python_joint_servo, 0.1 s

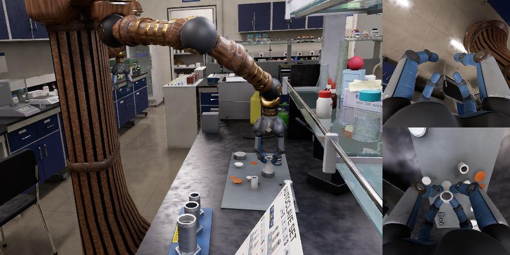R joints 52 88 -120 95 85 -60 -71, 670 -352 120, 1 0 -100, -44 90 -1, 28, tips 0 -23 178, 24 0 178, 0 24 178, -23 0 179. L joints -8 -57 96 132 68 -115 108, -55 636 283, 0 0 -100, 90 -43 0, 60, tips 0 40 179, 39 0 178, 0 -39 178, -39 0 178. Torso joints 514. Base. Camera 307 -1538 606, 4 96 -27, 100 -6 -4
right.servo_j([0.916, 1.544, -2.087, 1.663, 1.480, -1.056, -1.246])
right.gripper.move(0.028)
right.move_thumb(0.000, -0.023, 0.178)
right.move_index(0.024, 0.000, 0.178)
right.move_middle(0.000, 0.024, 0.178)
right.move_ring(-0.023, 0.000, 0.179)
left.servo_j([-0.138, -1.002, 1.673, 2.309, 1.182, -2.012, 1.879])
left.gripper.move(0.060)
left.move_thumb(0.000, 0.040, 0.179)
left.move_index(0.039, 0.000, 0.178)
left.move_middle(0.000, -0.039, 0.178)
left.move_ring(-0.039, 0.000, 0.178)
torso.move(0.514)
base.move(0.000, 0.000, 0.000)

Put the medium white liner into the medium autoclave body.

right.servo_j([1.017, 1.581, -2.098, 1.760, 1.472, -1.049, -1.258])
right.gripper.move(0.013)
right.move_thumb(0.000, -0.015, 0.173)
right.move_index(0.010, 0.000, 0.171)
right.move_middle(0.000, 0.011, 0.171)
right.move_ring(-0.009, 0.000, 0.171)
left.servo_j([-0.135, -0.999, 1.666, 2.308, 1.176, -2.009, 1.876])
left.gripper.move(0.059)
left.move_thumb(0.000, 0.040, 0.178)
left.move_index(0.040, 0.000, 0.179)
left.move_middle(0.000, -0.040, 0.179)
left.move_ring(-0.040, 0.000, 0.179)
torso.move(0.517)
